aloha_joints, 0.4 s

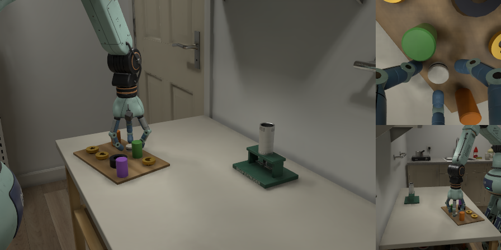R joints -34 57 89 -5 30 -91, 453 311 31, 1 0 -100, -63 77 0, 51, tips 0 -33 146, 29 17 147, -30 17 147. Torso joints 319. Base. Camera 64 -688 454, 48 81 -33, 86 -51 -1
[-0.588, 0.989, 1.552, -0.088, 0.531, -1.594, 0.36, 0.000, -0.033, 0.146, 0.029, 0.017, 0.147, -0.030, 0.017, 0.147, 0.319, 0.000, 0.000, 0.000]

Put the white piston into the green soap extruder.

[-0.587, 0.999, 1.549, -0.089, 0.525, -1.594, 0.36, 0.000, -0.033, 0.146, 0.029, 0.016, 0.147, -0.029, 0.017, 0.147, 0.319, 0.000, 0.000, 0.000]
